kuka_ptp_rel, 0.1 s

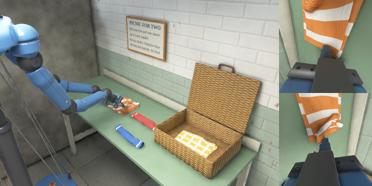R joints -11 18 70 -7 -48 -80, 677 -121 893, 64 4 -77, 76 4 64, 0. L joints -17 31 39 -17 -32 -65, 703 56 841, 64 -4 -77, -76 5 -64, 0. Torso joints 783. Base. Camera -203 -1284 1772, 59 65 -47, 73 -68 -3

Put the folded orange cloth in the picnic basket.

R: PTP_REL {A1 -0.01, A2 0.75, A3 -1.73, A4 -0.12, A5 0.97, A6 0.17}
R: GRIP(3.3)
L: PTP_REL {A1 -0.02, A2 0.11, A3 -0.20, A4 -0.34, A5 0.03, A6 0.51}
L: GRIP(1.7)
